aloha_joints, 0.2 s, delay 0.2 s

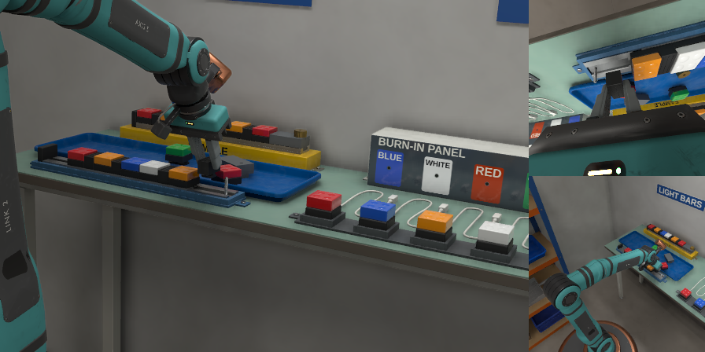R joints 0 -12 124 -3 40 5, 614 -3 75, 47 -3 -88, 6 100 0, 23. Camera -712 -676 453, 89 37 -26, 40 -92 5
[-0.007, -0.213, 2.156, -0.048, 0.706, 0.094, 0.21]

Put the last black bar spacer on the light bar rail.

[-0.006, -0.194, 2.202, -0.052, 0.640, 0.099, 0.00]
